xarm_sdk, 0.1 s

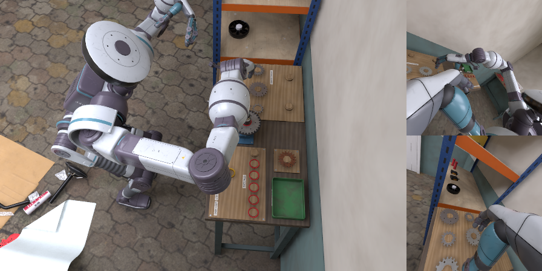R 595 198 959, -1 0 -100, 46 89 0, 90, tips 21 3 154, 33 113 154, 9 113 154. L 296 269 1151, -40 -86 -32, -91 35 20, 119, tips 21 14 152, 30 -130 154, 6 -130 154. Base. Camera 604 -826 2341, -9 47 -88, 99 14 -2
right.set_servo_cartesian([594.6, 198.4, 958.9, -179.8, -0.2, 152.9])
right.set_gripper_position(639)
right.move_thumb(20.9, 2.7, 153.7)
right.move_index(33.3, 112.6, 154.3)
right.move_middle(9.0, 112.6, 154.2)
left.set_servo_cartesian([296.1, 268.7, 1151.0, 148.3, -68.1, -81.3])
left.set_gripper_position(850)
left.move_thumb(21.4, 13.6, 151.9)
left.move_index(29.9, -129.7, 153.6)
left.move_middle(5.8, -130.2, 154.5)
base.move(0.0, 0.0, 0.0)

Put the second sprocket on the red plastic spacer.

right.set_servo_cartesian([582.6, 243.9, 932.9, -179.8, -0.2, 157.4])
right.move_thumb(20.9, 2.4, 153.7)
right.move_index(33.2, 112.2, 154.5)
right.move_middle(9.0, 112.4, 154.1)
left.set_servo_cartesian([295.9, 269.1, 1150.7, 148.2, -68.2, -81.2])
left.move_thumb(21.3, 13.5, 151.9)
left.move_index(30.0, -129.6, 153.6)
left.move_middle(5.8, -130.1, 154.5)
base.move(-0.1, 0.0, 0.0)
